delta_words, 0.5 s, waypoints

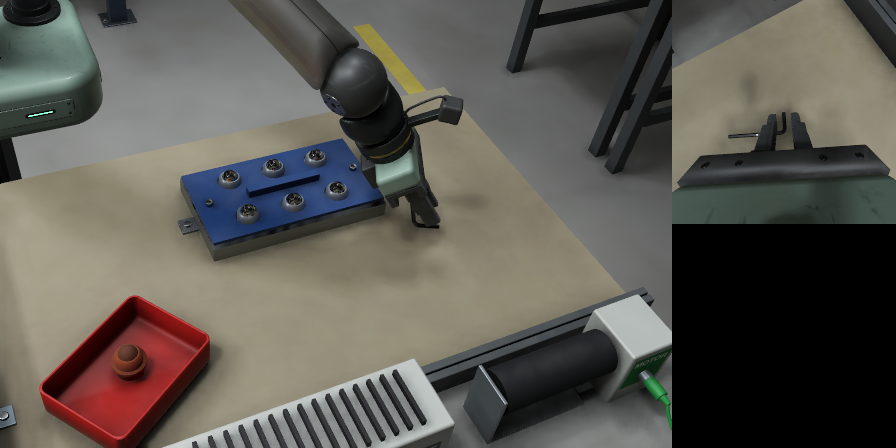R 188 715 736, 53 85 0, 1 0 -100, 20. Camera 751, 7 71 70, 100 -9 0

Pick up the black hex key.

R down 20 away 1 tipright 1
